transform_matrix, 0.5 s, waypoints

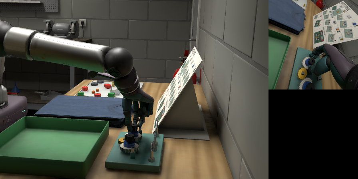R 631 -172 75, 1 -1 -100, 36 93 0, 33, tips 15 23 124, 24 71 126, 6 71 125, -10 40 66, -21 39 59. Base. Camera 735 -1097 412, -11 97 -24, 99 12 2
matrix: -0.932 0.364 0.008 0.631 0.363 0.932 -0.008 -0.172 -0.011 -0.005 -1.000 0.075; gripper: 0.033; thumb: 0.015 0.023 0.124; index: 0.024 0.071 0.126; middle: 0.006 0.071 0.125; ring: -0.010 0.040 0.066; little: -0.021 0.039 0.059
base: 0.000 0.000 0.000

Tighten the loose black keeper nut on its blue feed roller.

matrix: -0.968 0.252 0.001 0.629 0.252 0.968 0.001 -0.172 -0.001 0.001 -1.000 0.075; gripper: 0.034; index: 0.023 0.071 0.126; ring: -0.010 0.041 0.065; little: -0.021 0.040 0.059
